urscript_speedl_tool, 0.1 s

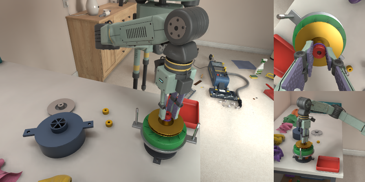R 106 332 351, 0 100 0, -90 0 -44, 23. Base. Camera 489, 3 59 80, 100 -4 0

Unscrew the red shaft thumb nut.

speedl(in_tool([0.000, 0.000, 0.000, 0.00, 0.00, 1.92]), a=5)
rq_move(173)
set_base([0.000, 0.000, 0.00])
